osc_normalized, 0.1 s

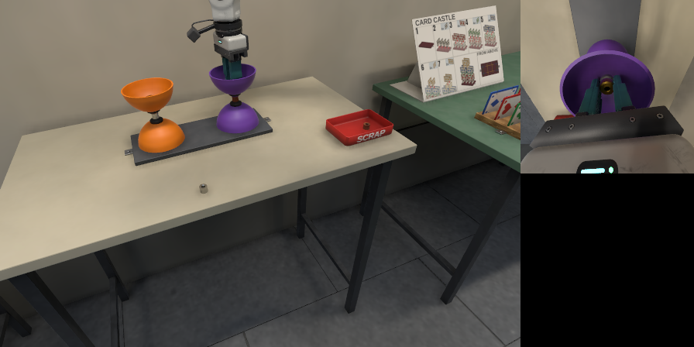R 820 114 139, 0 1 -100, 99 14 0, 25. Base. Camera 20 346 461, 74 -27 -61, -38 -92 -5

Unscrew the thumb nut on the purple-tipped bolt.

[0.000, 0.000, 0.000, 0.000, 0.002, 0.320, 0.99, 0.000, 0.000, 0.000]
